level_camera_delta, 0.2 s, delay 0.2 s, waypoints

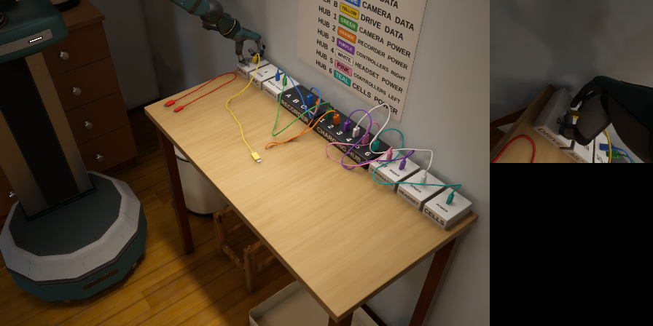R -16 856 1415, 14 97 -17, 85 -3 52, 8, tips 18 30 107, 18 63 108, 6 43 74. Base. Camera 897, -3 68 73, 100 5 0

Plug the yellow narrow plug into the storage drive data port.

R507501491500500500499t500500500i500500500m500500500 B500500500
